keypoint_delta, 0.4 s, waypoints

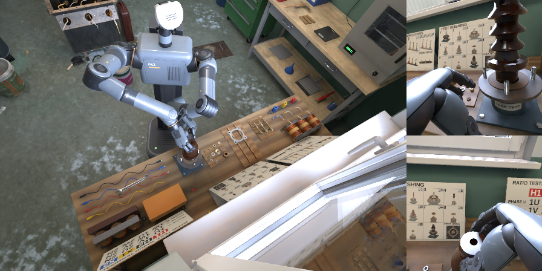R 69 1062 503, 56 83 5, 18 -6 -98, 39, tips 17 16 124, 26 72 124, 6 71 124, -14 43 56. L 55 1241 641, -6 85 -52, -87 21 44, 71, tips 16 13 122, 29 -105 124, 6 -44 75, -13 -40 67. Base. Camera 1344, 11 88 46, 99 -12 0

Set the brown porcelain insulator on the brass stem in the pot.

R500498502503498485497500514t507540487i499481494m499485495r500500500 L500500501503498497495500501t500500500i500500501m500500500r500500499 B500500500
